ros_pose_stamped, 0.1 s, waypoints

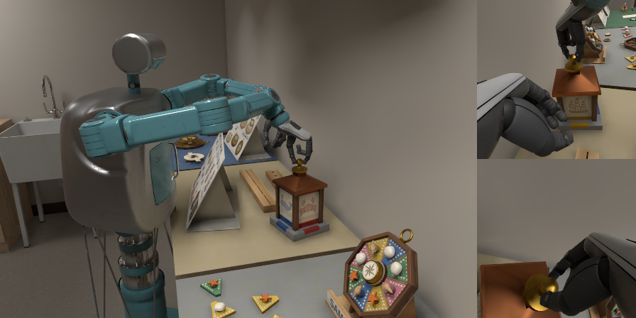R 593 39 249, 0 0 -100, 98 -22 0, 9, tips 13 30 125, 18 63 126, 6 45 69. L 486 223 252, -25 -43 -87, -87 50 0, 15, tips 15 -32 124, 21 -62 125, 4 -62 125. Base. Camera 566 -1136 648, -14 94 -32, 99 14 -4
right_pose: {position: {x: 0.5927, y: 0.0392, z: 0.2490}, orientation: {x: 0.780, y: 0.626, z: 0.001, w: 0.001}}
right_gripper: {position: 0.0093}
right_thumb: {thumb_x: 0.0132, thumb_y: 0.0297, thumb_z: 0.1248}
right_index: {index_x: 0.0178, index_y: 0.0634, index_z: 0.1255}
right_middle: {middle_x: 0.0064, middle_y: 0.0446, middle_z: 0.0691}
left_pose: {position: {x: 0.4864, y: 0.2232, z: 0.2521}, orientation: {x: 0.483, y: -0.837, z: 0.129, w: 0.222}}
left_gripper: {position: 0.0151}
left_thumb: {thumb_x: 0.0153, thumb_y: -0.0319, thumb_z: 0.1242}
left_index: {index_x: 0.0211, index_y: -0.0619, index_z: 0.1251}
left_middle: {middle_x: 0.0039, middle_y: -0.0622, middle_z: 0.1252}
base: {forward: 0.0000, left: 0.0000, turn_left: 0.000}

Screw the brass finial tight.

right_pose: {position: {x: 0.5926, y: 0.0393, z: 0.2493}, orientation: {x: 0.779, y: 0.627, z: 0.001, w: 0.001}}
right_gripper: {position: 0.0000}
right_thumb: {thumb_x: 0.0173, thumb_y: 0.0382, thumb_z: 0.1229}
right_index: {index_x: 0.0158, index_y: 0.0561, index_z: 0.1236}
right_middle: {middle_x: 0.0064, middle_y: 0.0446, middle_z: 0.0683}
left_pose: {position: {x: 0.4868, y: 0.2231, z: 0.2521}, orientation: {x: 0.483, y: -0.838, z: 0.127, w: 0.222}}
left_gripper: {position: 0.0152}
left_thumb: {thumb_x: 0.0154, thumb_y: -0.0314, thumb_z: 0.1242}
left_index: {index_x: 0.0211, index_y: -0.0619, index_z: 0.1250}
base: {forward: -0.0006, left: -0.0005, turn_left: 0.000}
